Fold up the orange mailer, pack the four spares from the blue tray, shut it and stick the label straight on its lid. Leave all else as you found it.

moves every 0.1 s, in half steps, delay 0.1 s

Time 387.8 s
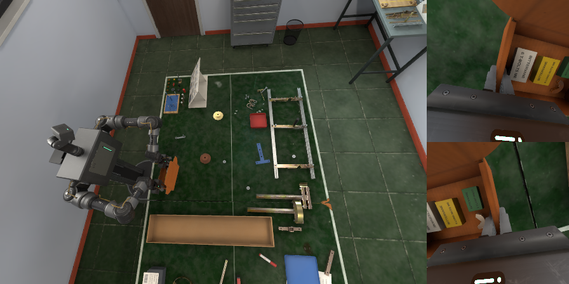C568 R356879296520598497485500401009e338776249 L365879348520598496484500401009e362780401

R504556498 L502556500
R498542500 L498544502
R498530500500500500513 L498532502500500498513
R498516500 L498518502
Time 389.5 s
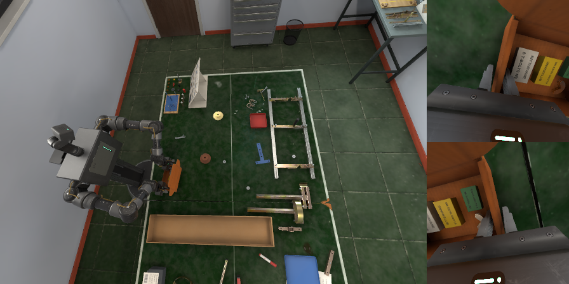C568 R357892295520598497485500401022e338785250 L366892348521598496484500401022e361788399

hold
R500464500 L500464500
R500428500500498500500 L500428500502502500500
R500406498498484502500 L498406502502516502500
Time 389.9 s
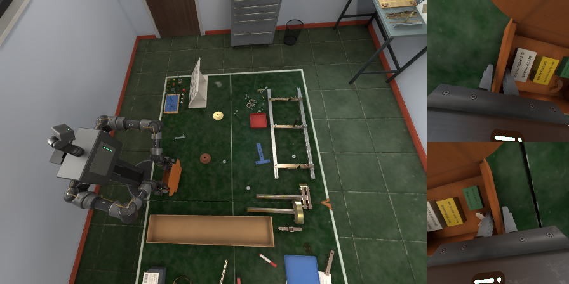C568 R357882295520598497486500401022e338779249 L366883348521598497483500402022e362783400

R494408494498466504503e493420482 L496408506504532504503
R494410492496448506500 L496410510506550506500
R492416490494436508500 L496414510508562506500
R492418488494432510500 L497418514508568508500e493424532
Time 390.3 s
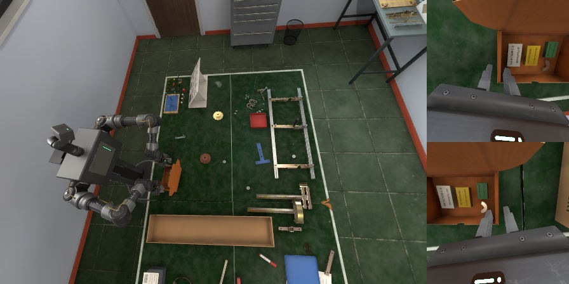C568 R356866294517598500519497402025e336763244 L365866350516599494453503412025e362767405

R492418488494432510500 L497418514508570508500e489422528
R494418488494430510500 L499418514508570508500e485422523
R498422488494430510503 L500422512508568508503e485432519
R513428486494430510500 L516428509508570508500
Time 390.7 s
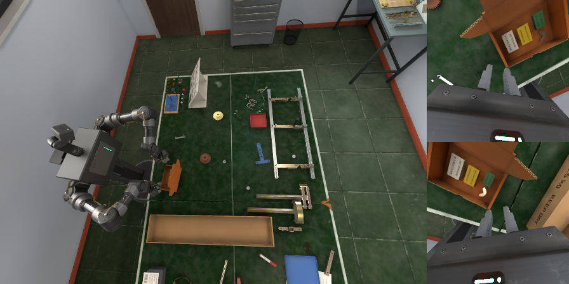C568 R355847291508600503568497427028e330748240 L365847353507600494413503451025e359752410

R533438483494430508500 L534438505508570508504
R561452482494430508500 L562452500508570508500
R585466481494432510500e508474546 L584466493508568508500
R592488491496440508500e520492565 L589488483506560506500
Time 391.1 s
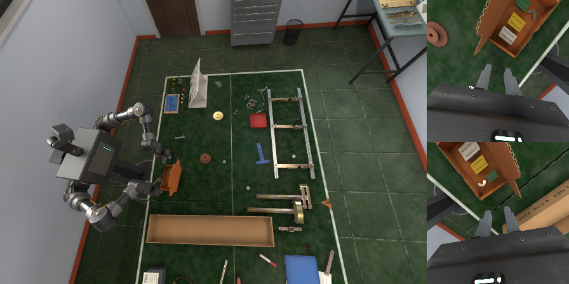C568 R366839288502600502593499463028e329741244 L376839353500600498400500492029e357744407

R584504501496450506503 L579504475504548504500
R550510504498470502500 L547510482502528502500
R518504501
L498500500500502498500
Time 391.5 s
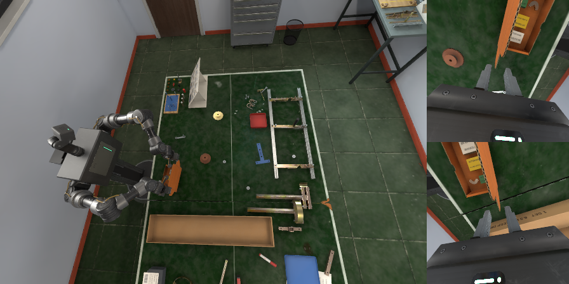C568 R378840288498600501599502485031e333742254 L387840349497600500401497514029e357745398

hold
hold
hold
hold
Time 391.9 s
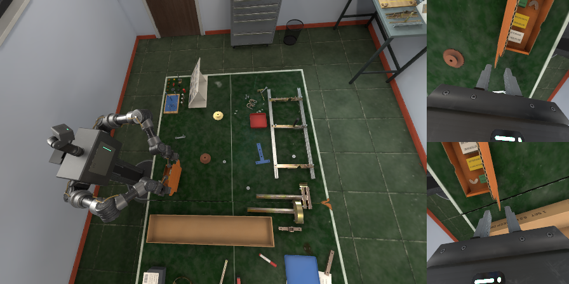C568 R378839288499600501599501485031e333742254 L387839349498600500401498515029e357745398

hold
hold
hold
hold
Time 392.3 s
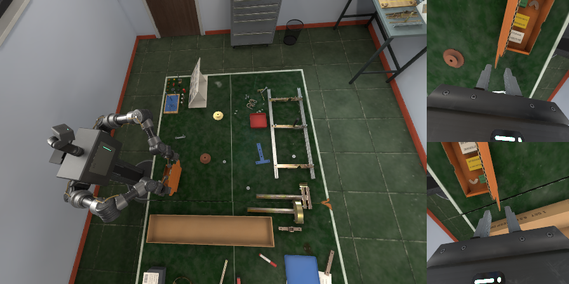C568 R377839288499600501599501485031e333742254 L387839349498600500401498515029e357745398

R500530502498500500497 L500530500500500498500
R498558502498500498485e516550491 L500558502500502496487
R498566502e518560489 L500566502
R500554500500500498490 L502552500500500498484
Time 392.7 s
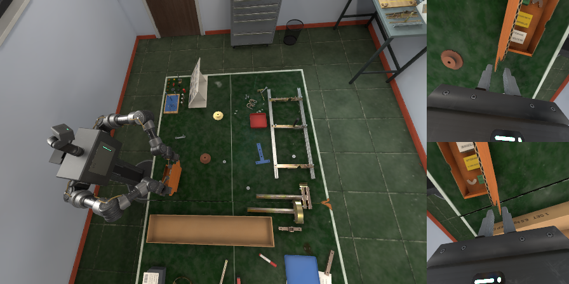C568 R377848288500600500599500485016e335750253 L387848350500600500401500515016e359751398

R500534498 L500534500
R498516500 L498516502500500500500
R498504500 L498504500
L500502500
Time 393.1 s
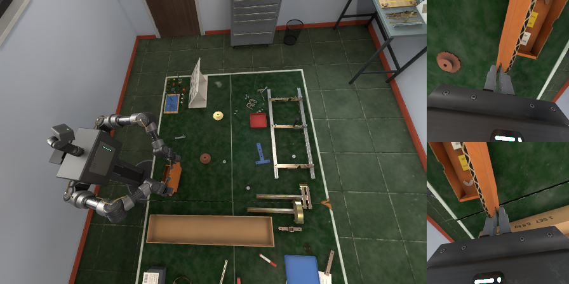C568 R377853288500600500599500485007e336753253 L387853350500600500401500515009e360754397

hold
R500500500500500500493 L500500500500500500491
hold
hold
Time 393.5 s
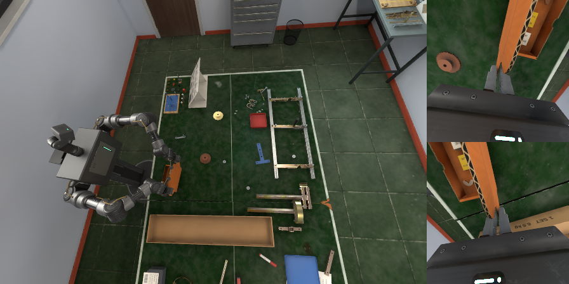C568 R377853288500600500599500485002e336753252 L387854350500600500401500515002e360754397

hold
hold
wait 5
R494496502500520500504 L496498500500480500504
R490496504500542500500 L490498500500460500500
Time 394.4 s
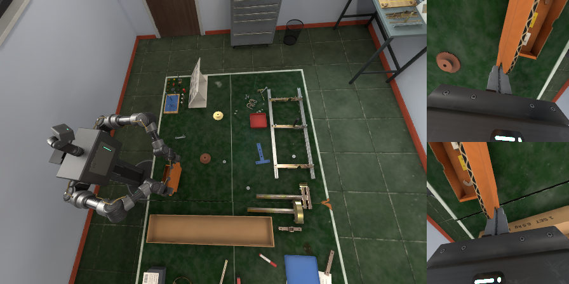C568 R376853288500600499597500476002e336753252 L386853350500600500400500506002e360755398

R484498507500560498500 L484500499500440498500
R480500509502570496500 L478500499500428496500
R476500513502580492500 L474500495498420494500e503510516
R477500517502586490500 L472500493496414492500e503510514
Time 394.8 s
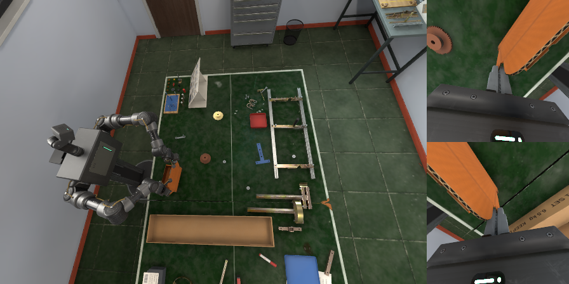C568 R373854290503600499578497437002e336756248 L383854349503600500407503463002e360757401

R477502521504588488500 L472502491494412490500e502512512
R477502523505588486500 L472504487492412488500
R475506523507586482500 L471506485488414486500
R475508523509580478500e502516496 L469508485485418483500
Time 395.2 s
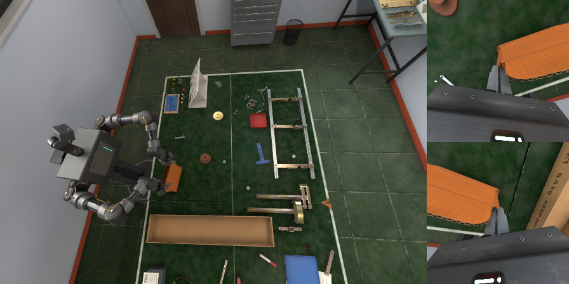C568 R368854294514599497518494402002e336760246 L376855347514599498453505412002e361760402

R475512523511570474500e504516504 L468512487481428479500
R473514521511560470500e506516512 L468514491481440475500
R471520517507538470500 L468518495485462473500e499504474
R470522511503518470500 L470522499489480472500e496496458
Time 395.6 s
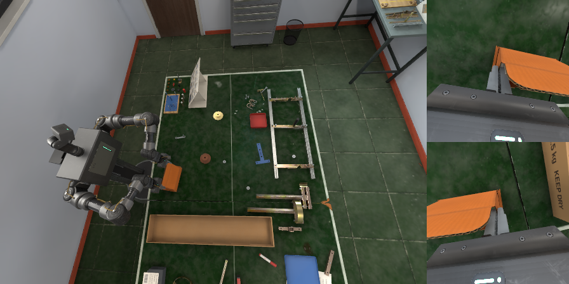C568 R363857297532595494483500401002e337763248 L371857345532595496486500401002e361763400

R470526507499506472500e513512540 L470526503491492472500e496504454
R472528505497502474500e516504557 L472528503493498474500e496518450
R476530505497500476500e516510565 L476528505495502476500e492514438
R480528503497498480500e514512568 L480528503497502480500e485506424
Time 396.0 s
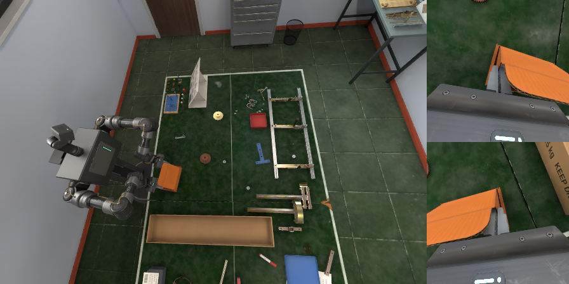C568 R357862299553585492480503402003e340765259 L365862346553584491489496401003e360765388

R488520502500498488500e508506544 L488518502
Re503504516 L496508500500500498500
hold
hold
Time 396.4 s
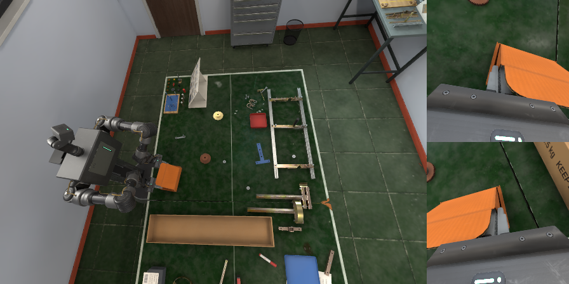C568 R356863299556582492481504402002e341765265 L364864346555583491489496401002e359765382

L500502500502502500514
L498500500504502500516
L492488502
L484476505e489462480
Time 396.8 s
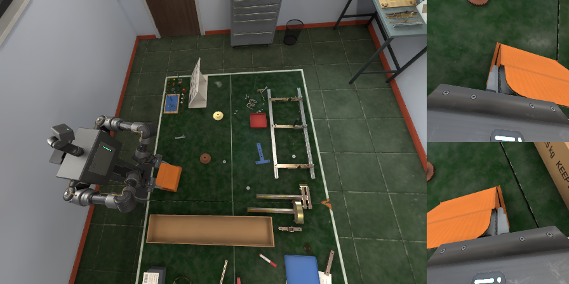C568 R356863299556582492481504402002e341765265 L363863346556583491488498401017e358764381

L483470517e487446482
L487472530e492452500
L496480548e503470528
L502488558498496504509e508484550
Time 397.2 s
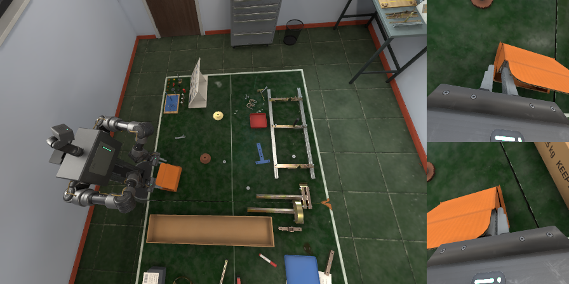C568 R356863299556582492481504402002e341766265 L360858352555583491488498401018e357756381

L506488546493478514500
L505486524485456527519
L506480508479444535500
L506480504477442537512
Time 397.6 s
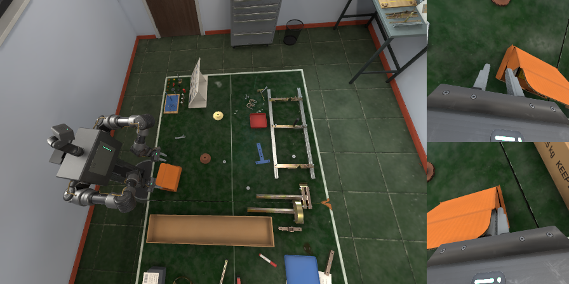C568 R356863299556583492481504402002e341765265 L361854358540591496520487403044e359751396

L506480506477442537500
L504482504479442537510
L502480500479444537500
L502482494479442537509e496500560
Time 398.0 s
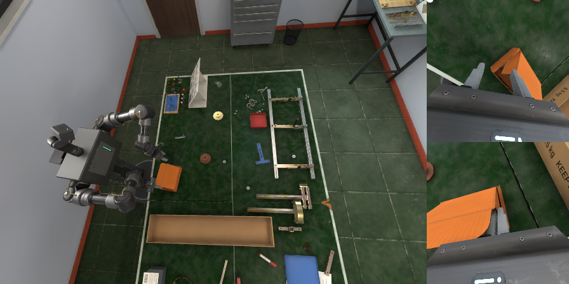C568 R356863299556583492481504402002e341765265 L362850359517598494561484422064e358749412

L499486486479442537500e498510550
L497488474479444535510e499518538
L490498446479444535500e506532514
L483510419477442537508e512544490
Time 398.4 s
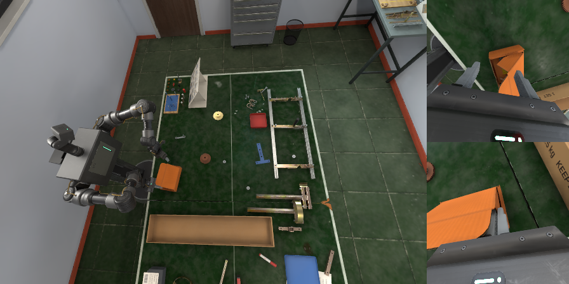C568 R356863299556583492481504402002e341766265 L361848353499599483587492452076e358752420

L478520399479446535500
R502504498500500502514 L474526397481452531500
R500504498498498502500 L473534415489468518500
R498502498496496502516 L476540439494484508500
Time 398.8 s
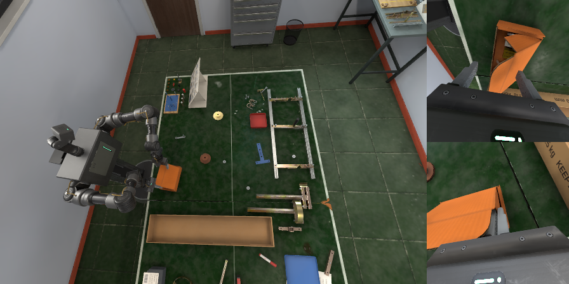C568 R356864299555583492482503402017e341765265 L356854332487594469598508484085e361764412

R492490500e499474520 L485528467
R484474499e497454530
R478468491e495452518
R475472477
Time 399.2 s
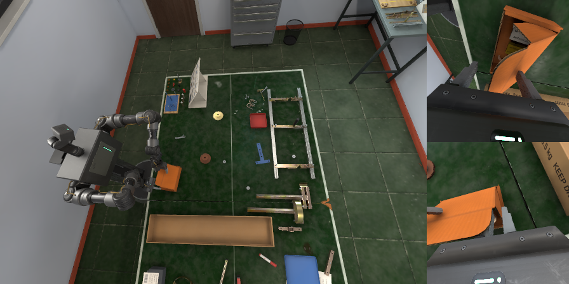C568 R353860298555583492482502402018e340759269 L354857329487594468599508485085e362767409

R478480455
R488488442500500502521 L496504500500500502500
R512498448500500512500 L486514503500500506500
R541504461503500522540 L476528505500500508500
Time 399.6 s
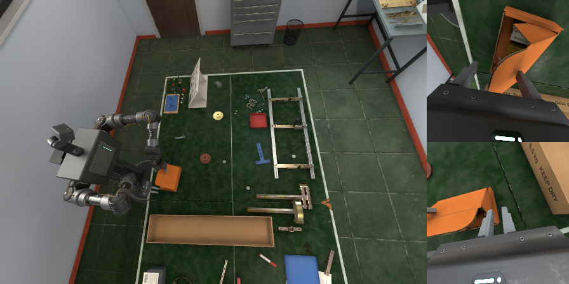C568 R351857288553585492482501402018e338756256 L353857330486594467598510485084e362768409

R559504472505498528540 L472540505502502506500
R563506484505498530540 L474544505
R568510512503498528540e496502486 L476544505
R576516541503498528540e517512537 L480542505
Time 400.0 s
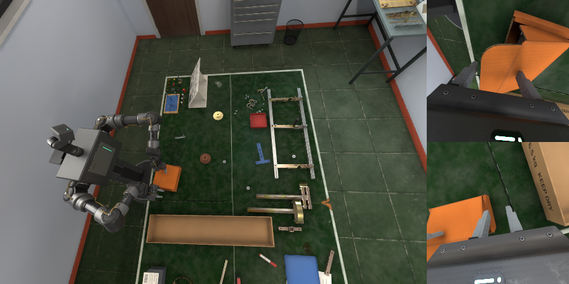C568 R364859285534594495483501402049e333757241 L348865330484594469598512485084e362775409

R579520575503496524540e533522579 L486540504
R579526593503498522540e538532607 L492536504
R573536595503498520531 L496524502
R565548586503500516518
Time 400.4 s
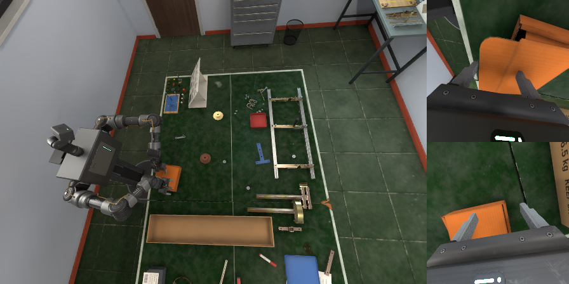C568 R380864302518598497485500401107e340763260 L346872331484593468598512485084e362780408

R538568555502500510500
R513588524
R496582502 L500502500
R490562498
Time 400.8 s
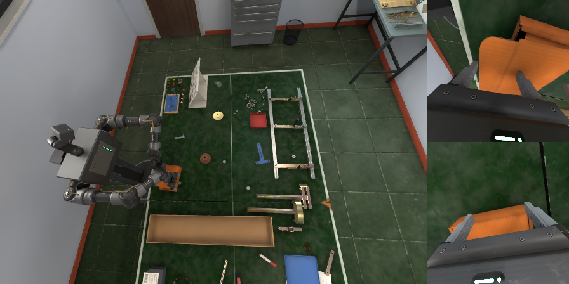C568 R385880310513599498485500401110e342777272 L346872331484593468598512485084e362780408

R490532500
hold
hold
hold
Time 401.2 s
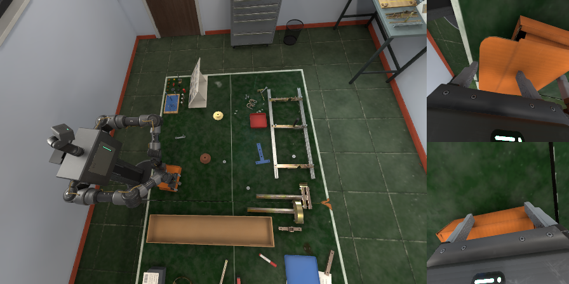C568 R384884310514599498485500401110e342780272 L346872331484593468598512485084e362780408

hold
hold
R502500498
R502502498
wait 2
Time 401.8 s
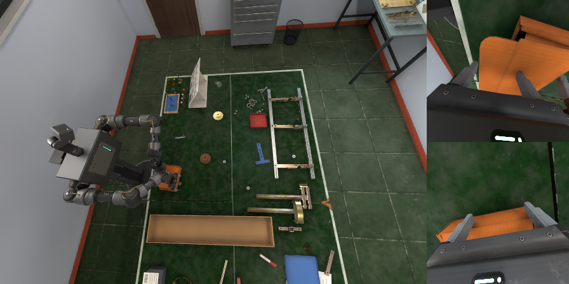C568 R384884310514599498485500401110e342780272 L346872331484593468598512485084e362780408

hold
L508502502498500496500
L514504501498500490500
L514504501497500486500
L512502500497500482500e500494496
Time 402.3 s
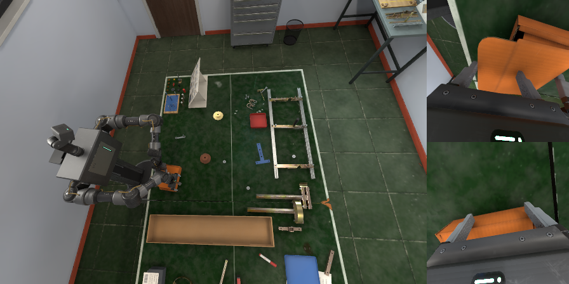C568 R384884310514599498485500401110e342780272 L348873331488594467598508484085e362780409

L510502500497500474500e502492498
L508502500495498466500e500496492
L512502498493498462500
L518498497493500460500
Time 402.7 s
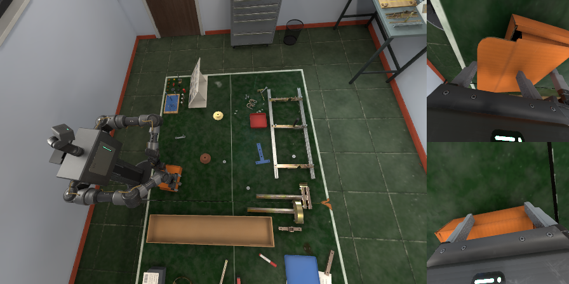C568 R385884309514599498484500401110e342780272 L349873331508593464598486485086e362780408

L526498495495500460500
L538496493495498462500
L550498490497498476507
L564502490498496490500
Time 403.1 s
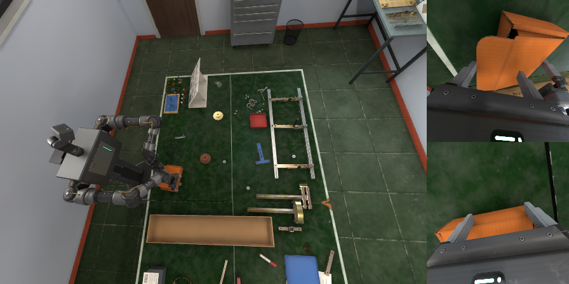C568 R386884309515599497482500402110e342780272 L353873330525589461593466483087e362781406

L562508490500496506500
L548514492503498520500e500498508
L534518495505498530500e500496500
L518518497505498532500
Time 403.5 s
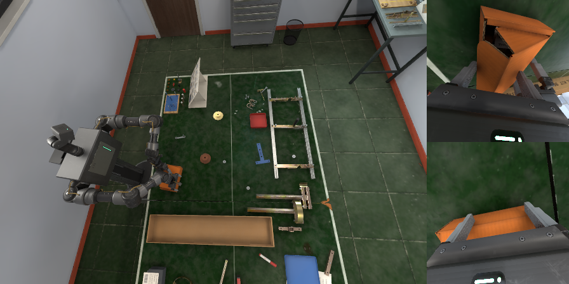C568 R385884309514599498483500402110e342780272 L362874329519591463595474484087e362781408

L500514500503498526500
L494514502503500522500
L492514502503500520500
L490512502505500518500
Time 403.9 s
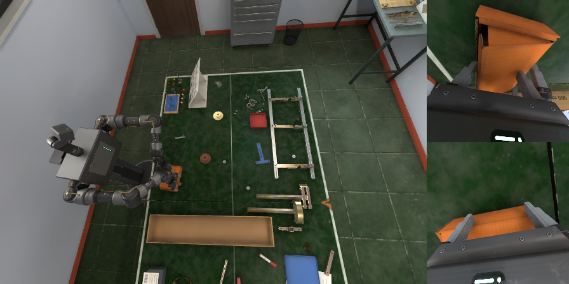C568 R384884310514599498483500401110e342780272 L362876329504593464598490485085e362781408

L492510502504500514500
hold
hold
L482494505498502492500
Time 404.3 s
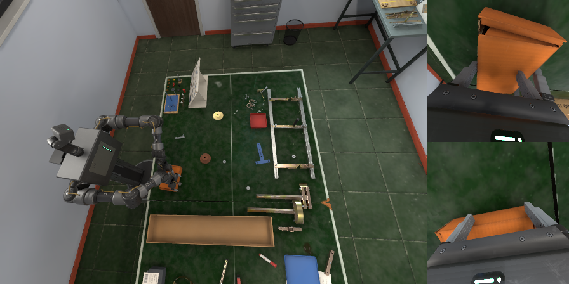C568 R384884310514599498484500401110e342780272 L362877329499594466599495484085e362782407

R500494500 L468486507497504482500
R506464500498500500500 L468492507498502490500
R512430496498502500500 L476506505500500504500
R503412478500504500500 L486518503502500512500
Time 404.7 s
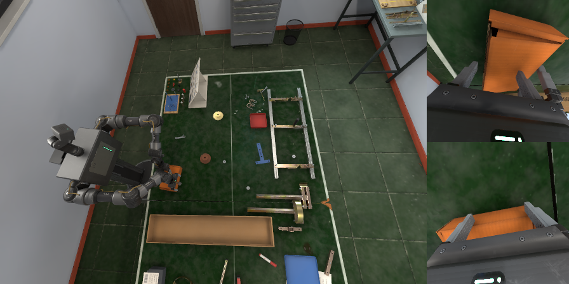C568 R385879310514599497484500401110e342775271 L356876330505593465598489483085e362782409

R488410458e490420444 L494520500502500510500
R478410447 L496520500502500508500
R476410447 L498516500
R476408449 L498510500
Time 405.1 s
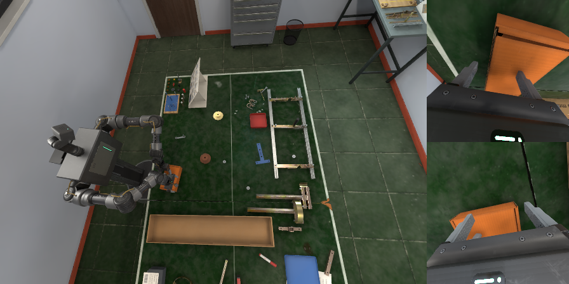C568 R382861301514599498483500402110e339760259 L355879330499594466598495483085e362784409

R478414453 L498502502
R485448469 L500476512e502472512
R496482486 L505446524
L507428540
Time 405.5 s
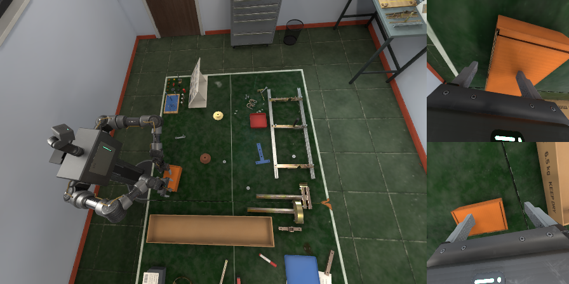C568 R379847293514599498483500402110e335751251 L355876332499594466598495483085e362780411

R500498502 L510426550
L510428558
L508432552
L505458534e491462536
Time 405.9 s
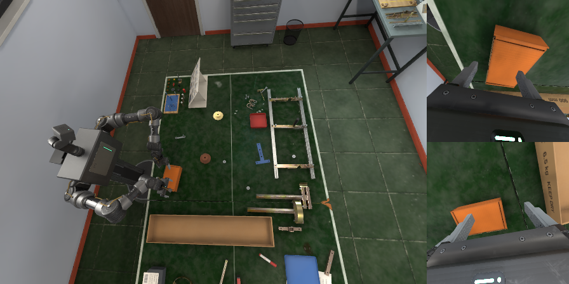C568 R379846293514599497483500402110e335751251 L357861343499594466598495483085e360769424

R500502500 L502486512
L500500500
hold
hold
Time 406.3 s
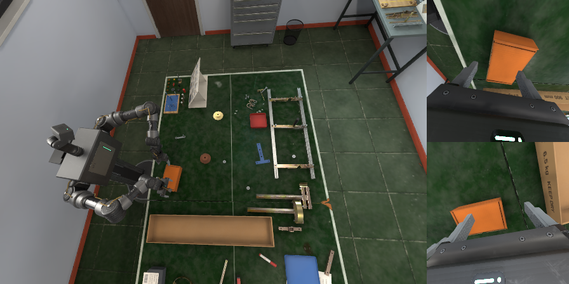C568 R379847293513599498483500402110e335751251 L358858345499594466598495483085e360766425

hold
hold
R500498500
R500498500
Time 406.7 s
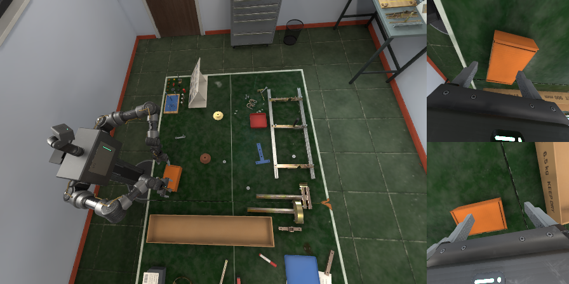C568 R379846293514599498483500402110e335751251 L358858345499594466598495483085e360766425

hold
hold
R496500504524514507494
R494500506551528514500
R498500488563536516500
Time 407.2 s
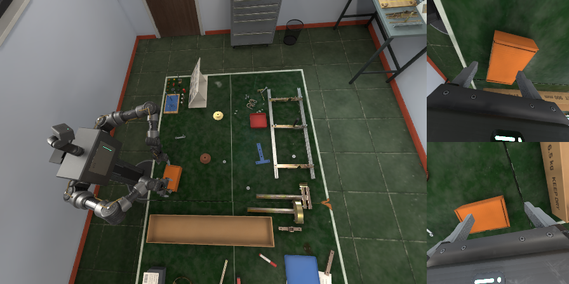C568 R378846295509599512473514405110e333754243 L358858346499594465598495483085e360766425

R503498466563542514500
R506496440560548510494
R507496418554550508500
R504498394546550504494
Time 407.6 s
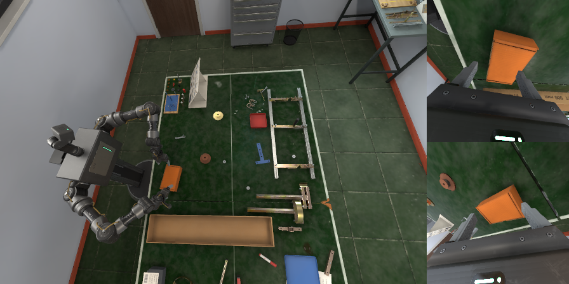C568 R380846281514585552441549436093e320768216 L358858345499594466598495483085e360766425

R500500378536548501500e398544394
R491502368526546499494e395532410
R485504368520542497500e397524424
R477504369514538497494
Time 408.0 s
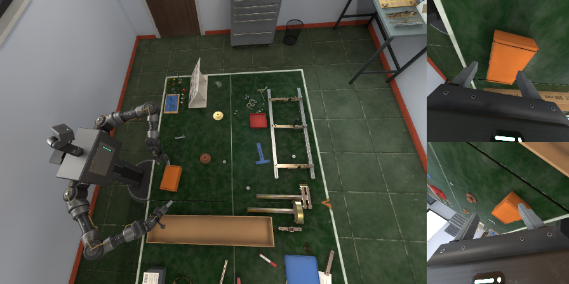C568 R378846254533574559426558468081e299776197 L358858345499594466598495483085e360766425

R471506373508532496500
R469506371504530496494
R463508371502530496500
R459508371500530496494
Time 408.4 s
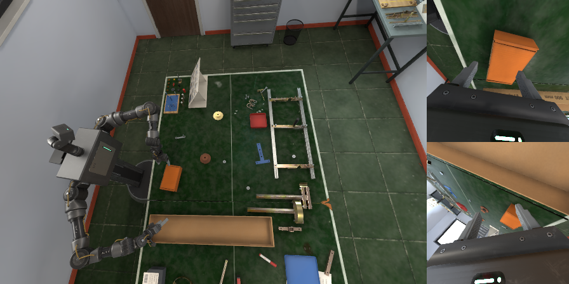C568 R371848227547571552422561487069e279778187 L358858345499594466598495483085e360766425

R455508374498528496500
R453510374496524496494
R449510374494524494500
R446512376492522494494
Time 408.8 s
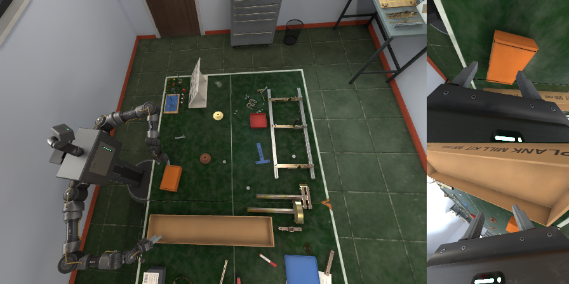C568 R362849204557571542423563497062e263779183 L358858345499594466598495483085e360766425

R442512376490522496500
R440514378488522496495
R440514378488520494500
R438516378486518495497
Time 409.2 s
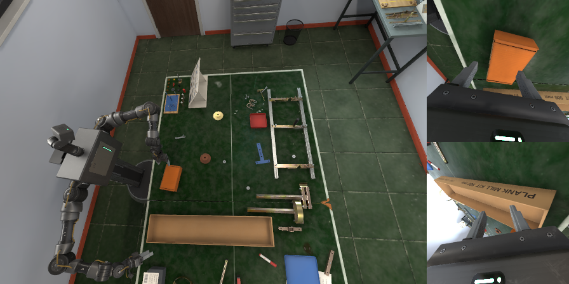C568 R348853174565571526426567504048e249779182 L358858345499594466598495483085e360766425

R434516380484518497494
R432518382482516497496
R432518382480514495495
R432520380478514495500
